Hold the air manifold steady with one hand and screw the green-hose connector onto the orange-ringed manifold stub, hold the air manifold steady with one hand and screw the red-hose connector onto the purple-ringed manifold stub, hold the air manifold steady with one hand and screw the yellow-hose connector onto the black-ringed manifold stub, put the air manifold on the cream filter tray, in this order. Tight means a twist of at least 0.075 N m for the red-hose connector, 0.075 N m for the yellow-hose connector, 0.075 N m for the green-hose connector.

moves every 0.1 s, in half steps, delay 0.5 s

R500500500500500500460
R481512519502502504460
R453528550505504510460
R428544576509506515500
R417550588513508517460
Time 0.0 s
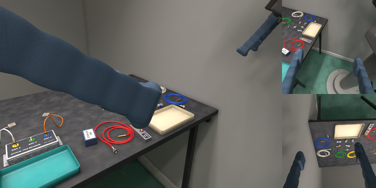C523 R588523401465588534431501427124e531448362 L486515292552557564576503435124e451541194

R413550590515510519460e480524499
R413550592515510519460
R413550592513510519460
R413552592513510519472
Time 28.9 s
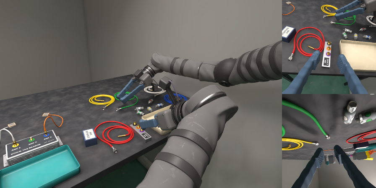C523 R474586433430559459551500414026e577542399 L506582375457558569584499554044e490567263

hold
L496516506
L491532512
L489538515
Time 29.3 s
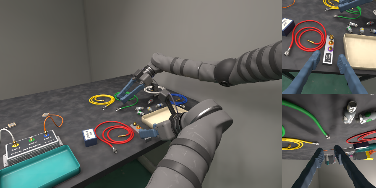C523 R474586433430559459551500414026e577542399 L505589376455559568584500555044e490567263

L491532514500500498500
L496518508
hold
L498502500
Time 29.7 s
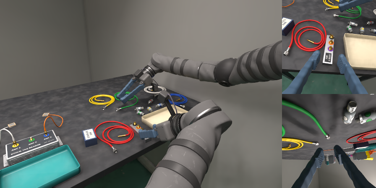C523 R474586433430559459551500414026e577542399 L505591377456559568584500555044e490567263

hold
hold
L500500500500500500460
L500500500500500500460
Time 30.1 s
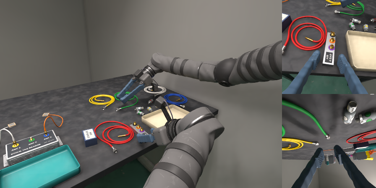C523 R474586433430559459551500414026e577542399 L504595379456559568584500555044e490566263

L500500500500500500460
hold
L500500500500500500472
hold
hold
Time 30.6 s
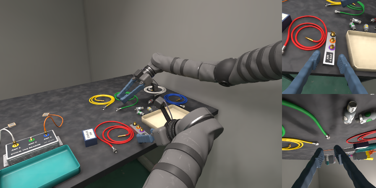C523 R474586433430559459551500414026e577542399 L503596379456559568584500555044e489566263

hold
L500496500
L500484500502502502500
L496470500504504504500
L488466497512508509500
L480472493519512511500
L477482489527518515500
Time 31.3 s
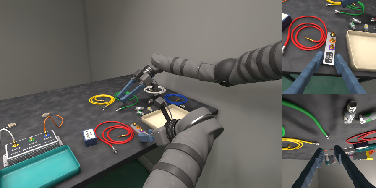C523 R474586433430559459551500414026e577542399 L503596379456559568584500555027e489566263

L473490487531522518500
L471494486533526520500
L471496484533526518500
L475496485529530516500
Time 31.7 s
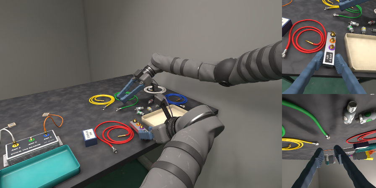C523 R474586433430559459551500414026e577542399 L502591378456555571585500552027e485565261

L481496487525534511500
L485498489518538507500
L489498489510542503500
L493500490504546500500
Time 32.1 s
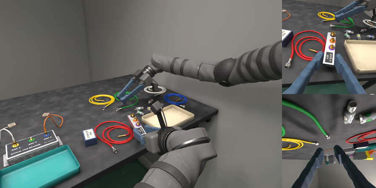C523 R474586433430559459551500414026e577542399 L497589376462536585591501541027e474562251

L495500488502548498500
L495500488502548498500
L495500490500546498500
L494500492496546500500
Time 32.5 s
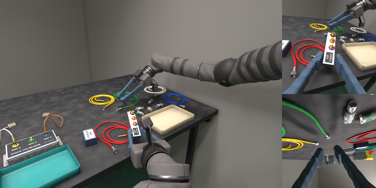C523 R474586433430559459551500414026e577542399 L494589374478521595598502522027e463556242

L494500492492544504500
L492502494486542507500
L494502496481540509500
L494502498479540511500
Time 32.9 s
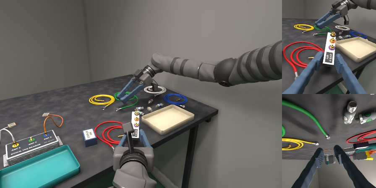C523 R474586433430559459551500414026e577542399 L493589372506520598600502494027e456549235

L496500498479540513500
L496500498479538513500
L496500498479538513500
L494502496477538515500
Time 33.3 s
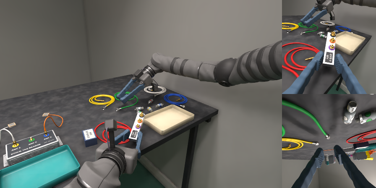C523 R474586433430559459551500414026e577542399 L492589371531526592594503467027e454547234

L494502496477540515500
L494506498479538513500
L496510498481534511500
L496516498485524509500
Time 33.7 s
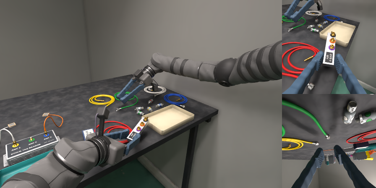C523 R474586433430559459551500414026e577542399 L491589370549540578584504445027e452539241

L498522498490516507500
L498526498
L500524500
L500516500
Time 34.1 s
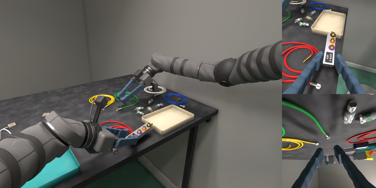C523 R474586433430559459551500414026e577542399 L491590370561553559568502427027e454531253

L500506500
L498502500500500500500
hold
hold
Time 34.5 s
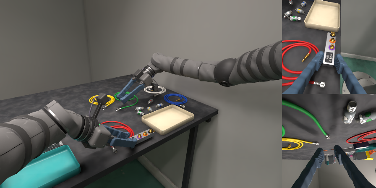C523 R474586433430559459551500414026e577542399 L490594369564559549561500421027e456530258

R494518496498498502496
R488536493
R484548491496498504500
R486546495498498504500
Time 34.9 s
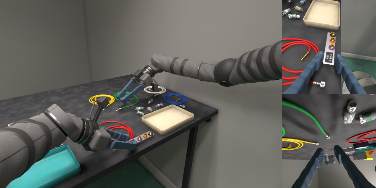C523 R474586433430559459551500414026e577542399 L490595369564558549561500421027e456531258

R488540495
R492532498
R496524500500500500500
R500516500
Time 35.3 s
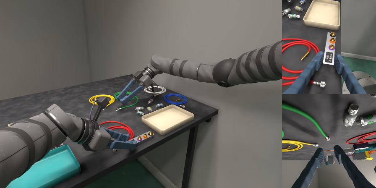C523 R473590433430558458552500414026e573543398 L490595369565558549561500420027e456531258

R500512500
hold
L500500500
hold
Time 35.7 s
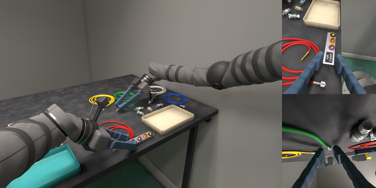C523 R471596432429556457552500415022e568543396 L490595369564558549561500420027e456531258

hold
R500512500500500498490
R500512500500500498490
R500512500500500498490
R500512500500500498490
R502512498500500498493
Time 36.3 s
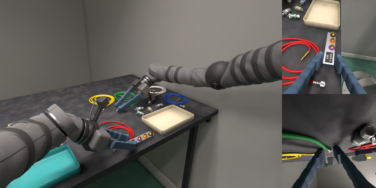C523 R471597432429555456552500415022e567543396 L490595369564559549561500421027e456531258

R502510496500500498494
R502510496
hold
hold
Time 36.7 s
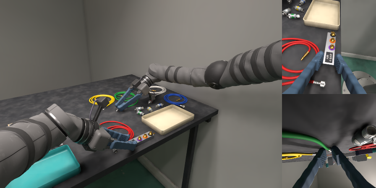C523 R471597432429555456552500415011e567543396 L490595369564559549561500421027e456531258

hold
R506482492502496500500
R511454485504492502500
R515430477508484508500
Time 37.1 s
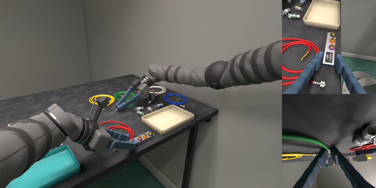C523 R471597432429556457552500415006e567543396 L490595369564559549561500421027e456531258

R522426467511476513500
R526432459513468517500
R530436456515464519500
R533440452517462519500
R533440452519462519500
R533440452519462519500
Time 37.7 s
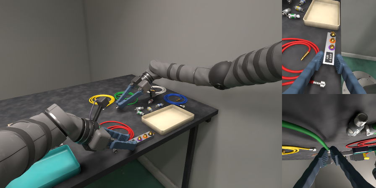C523 R473589430430556455557504418006e575544398 L490595369564559549561500421027e456531258

R532440454517462519500
R530444456517462519500
R526448457519462521500
R522458463519462521500
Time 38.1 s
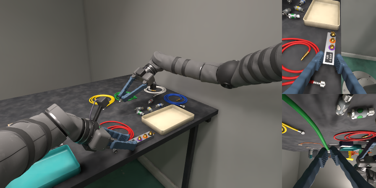C523 R478578422435554446571519432006e582543399 L490595369564559549561500421027e456531258

R518470469519464523500
R513478475519464523500
R511482479519466523500
R509484480519466523500
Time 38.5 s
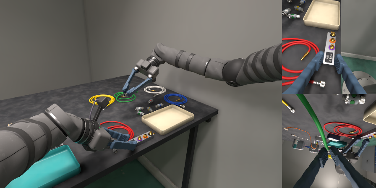C523 R483568414441553439581535453006e586541401 L490595369564559549561500421027e456531258

R509486480519466523500
R509486480519466525500
R509486480519466525500
R509486480519466525500
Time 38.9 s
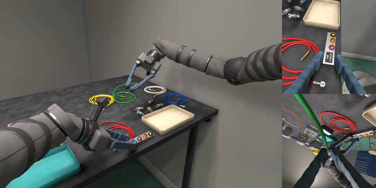C523 R486562408448554434583551476006e585540401 L490595369564559549561500421027e456531258

R509488478519466523500
R509490476519466523500
R511494475521468523500
R516506471521468525500e503520490
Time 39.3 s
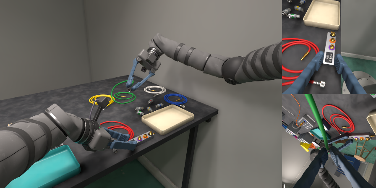C523 R488560405454554430577564499006e583540401 L490595369564559549561500421027e456531258

R522520463521468525500e513532485
R526536455523470525500e523544479
R529544449523470525500e531550476
R531546446523472525500e536552472
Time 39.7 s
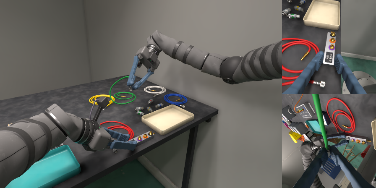C523 R490558401460557428565573522006e582540401 L490595369564559549561500421027e456531258

R531548446523470525500e534554468
R531546450525472525500
R528544453525470525500
R524536461525472523500
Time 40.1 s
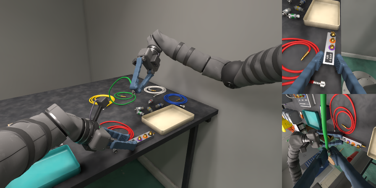C523 R494561395464561429547577542006e585547398 L490595369564559549561500421027e456531258

R518530471527472523500
R513522481527472523500
R511518487529472522500e501528476
R511516489529472522500
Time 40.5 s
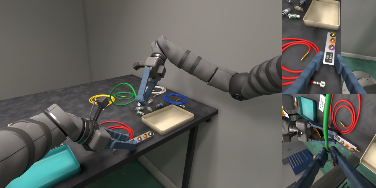C523 R499570385466565432526576560006e591556392 L490595369564559549561500421027e456531258

R509516488529474522500
R511516489529474522500
R511514489529474522500
R509514488529472522500
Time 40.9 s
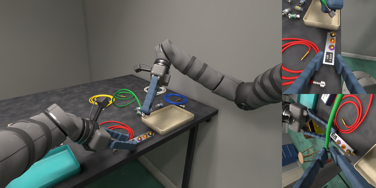C523 R502575380467571438504567574006e593561387 L490595369564559549561500421027e456531258

R509514490529472524500e513524475
R509516490529474524500e514526471
R511514491529474524500
R509514488529474522500
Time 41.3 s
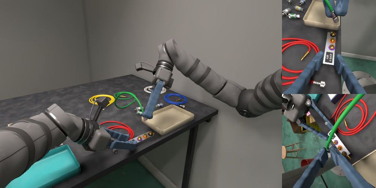C523 R504577378466577446483552584006e594566383 L490595369564559549561500421027e456531258

R509514488529474522500e510530460
R507518488529474522500e514530461
R507524490527476519500
R502538494521482515500
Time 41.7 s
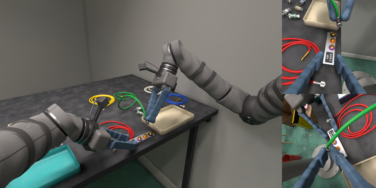C523 R505580377463581454463532587006e596571378 L490595369564559549561500421027e456531258

R502548498515486511500e501536442
R500540500e502524458
Re503510480
hold
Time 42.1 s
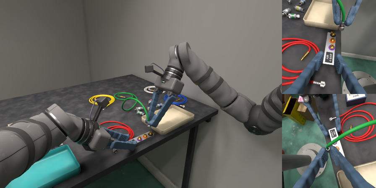C523 R507583375458583463447511584006e598576370 L490595369564559549561500421027e456531258

hold
hold
R494496506496490504500
R487494509492480508500
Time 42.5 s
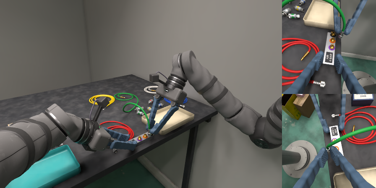C523 R507590374455583466440500580006e598581363 L490595369564559549561500421027e456531258

R483494515489474509500
R485496513489474509500
R487500511489474509500
R489502509491476510500
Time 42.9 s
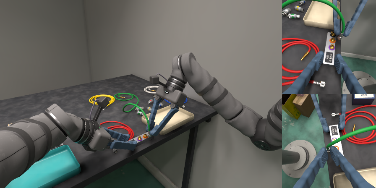C523 R507590374456583466439500579006e597581363 L490595369564559549561500421027e456531258

R494502508494484506500
hold
hold
hold
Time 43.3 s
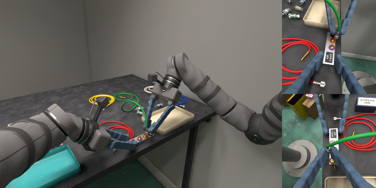C523 R504589377458578454427501568006e594578368 L490595369564559549561500421027e456531258

R500502500
R498506500
R498508500
R498508500
